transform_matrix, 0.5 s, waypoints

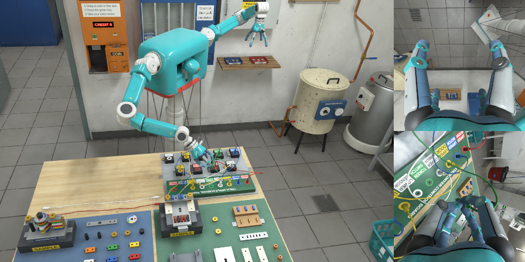R 549 -393 184, 70 19 -69, 66 -56 51, 1, tips 0 -1 120, 12 0 121, 0 13 121, -6 0 122. L 328 425 533, 0 0 -100, 0 -100 0, 126, tips 0 73 123, 73 0 123, 0 -73 123, -73 0 123. Base. Camera 1132 -1393 1267, -45 66 -60, 81 59 4
right matrix: 0.288 0.656 0.697 0.549 0.809 -0.557 0.190 -0.393 0.513 0.509 -0.691 0.184; gripper: 0.001; thumb: 0.000 -0.001 0.120; index: 0.012 0.000 0.121; middle: 0.000 0.013 0.121; ring: -0.006 0.000 0.122
left matrix: 1.000 0.000 -0.001 0.328 0.000 -1.000 0.001 0.425 -0.001 -0.001 -1.000 0.533; gripper: 0.126; thumb: 0.000 0.073 0.123; index: 0.073 0.000 0.123; middle: 0.000 -0.073 0.123; ring: -0.073 0.000 0.123
base: 0.000 0.000 0.000

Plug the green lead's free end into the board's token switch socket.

right matrix: 0.288 0.656 0.697 0.555 0.810 -0.556 0.189 -0.391 0.511 0.510 -0.692 0.180; gripper: 0.000; thumb: 0.000 0.018 0.105; index: -0.017 0.000 0.097; middle: 0.000 -0.018 0.097; ring: 0.026 0.000 0.092
left matrix: 1.000 0.000 -0.001 0.326 0.000 -1.000 0.001 0.425 -0.001 -0.001 -1.000 0.533
base: 0.000 0.000 0.001
